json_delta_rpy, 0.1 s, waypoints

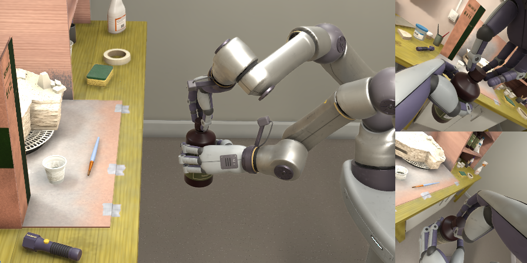R 564 -108 205, 0 -1 -100, 14 -99 1, 26, tips 17 31 136, 24 73 137, 6 74 138, -13 70 134. L 564 -115 128, 19 -92 -34, -98 -20 1, 62, tips 16 -12 137, 26 -90 138, 6 -91 138, -16 -93 133. Camera 921 1193 1021, -22 -82 -53, -97 23 4

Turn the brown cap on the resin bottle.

{"right": {"position": {"x": -0.3, "y": -0.4, "z": 2.3}, "rotation": {"roll": 0.0, "pitch": 0.0, "yaw": 3.5}, "grip": 0.28, "thumb": {"thumb_x": 0.0, "thumb_y": -1.0, "thumb_z": 0.0}, "index": {"index_x": 0.1, "index_y": 1.9, "index_z": 0.5}, "middle": {"middle_x": 0.0, "middle_y": 2.6, "middle_z": 0.5}, "ring": {"ring_x": 0.0, "ring_y": 2.0, "ring_z": 0.0}}, "left": {"position": {"x": 0.7, "y": -0.2, "z": 0.3}, "rotation": {"roll": -0.3, "pitch": 0.1, "yaw": 0.4}, "grip": 0.45, "thumb": {"thumb_x": 2.8, "thumb_y": -38.0, "thumb_z": -7.9}, "index": {"index_x": 0.0, "index_y": 16.7, "index_z": -1.9}, "middle": {"middle_x": 0.0, "middle_y": 15.4, "middle_z": -3.2}, "ring": {"ring_x": 0.0, "ring_y": 6.2, "ring_z": 0.1}}}
